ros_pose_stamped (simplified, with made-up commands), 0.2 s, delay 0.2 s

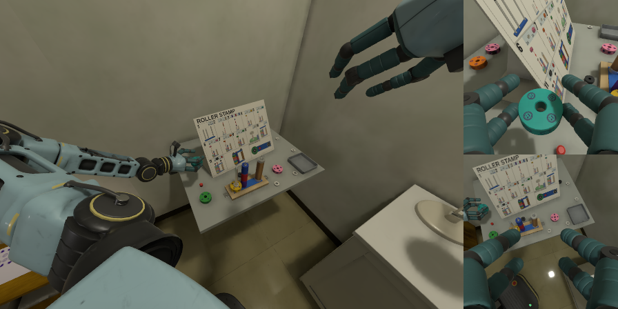R 447 75 532, 42 50 -76, 76 -65 0, 42, tips 19 -29 131, 19 29 131, -19 29 131, -19 -28 131. L 397 502 142, 91 -1 -41, -2 -100 -1, 44, tips 19 30 131, 19 -30 131, -19 -31 131, -19 31 131. Base. Head 40 41. Camera 116 57 606, 57 49 -66, 65 -76 0
right_pose: {position: {x: 0.4474, y: 0.0753, z: 0.5321}, orientation: {x: -0.851, y: -0.392, z: -0.316, w: 0.148}}
right_gripper: {position: 0.0419}
right_thumb: {thumb_x: 0.0186, thumb_y: -0.0291, thumb_z: 0.1311}
right_index: {index_x: 0.0186, index_y: 0.0289, index_z: 0.1313}
right_middle: {middle_x: -0.0186, middle_y: 0.0289, middle_z: 0.1313}
right_ring: {ring_x: -0.0186, ring_y: -0.0285, ring_z: 0.1310}
left_pose: {position: {x: 0.3968, y: 0.5022, z: 0.1418}, orientation: {x: 0.838, y: -0.009, z: 0.545, w: 0.002}}
left_gripper: {position: 0.0437}
left_thumb: {thumb_x: 0.0186, thumb_y: 0.0298, thumb_z: 0.1313}
left_index: {index_x: 0.0186, index_y: -0.0301, index_z: 0.1309}
left_middle: {middle_x: -0.0186, middle_y: -0.0308, middle_z: 0.1310}
left_ring: {ring_x: -0.0186, ring_y: 0.0309, ring_z: 0.1311}
base: {forward: 0.0000, left: 0.0000, turn_left: 0.000}
head: {pan: 0.706, tilt: 0.720}

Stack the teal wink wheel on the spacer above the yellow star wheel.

right_pose: {position: {x: 0.4473, y: 0.0753, z: 0.5322}, orientation: {x: -0.851, y: -0.392, z: -0.317, w: 0.148}}
right_gripper: {position: 0.0418}
right_index: {index_x: 0.0186, index_y: 0.0290, index_z: 0.1312}
right_middle: {middle_x: -0.0186, middle_y: 0.0280, middle_z: 0.1305}
right_ring: {ring_x: -0.0186, ring_y: -0.0288, ring_z: 0.1310}
left_pose: {position: {x: 0.4207, y: 0.3968, z: 0.1963}, orientation: {x: 0.829, y: -0.124, z: 0.539, w: 0.082}}
left_gripper: {position: 0.0442}
left_thumb: {thumb_x: 0.0186, thumb_y: 0.0305, thumb_z: 0.1309}
left_index: {index_x: 0.0186, index_y: -0.0301, index_z: 0.1306}
left_middle: {middle_x: -0.0186, middle_y: -0.0228, middle_z: 0.1299}
left_ring: {ring_x: -0.0186, ring_y: 0.0219, ring_z: 0.1301}
base: {forward: 0.0000, left: -0.0001, turn_left: 0.000}
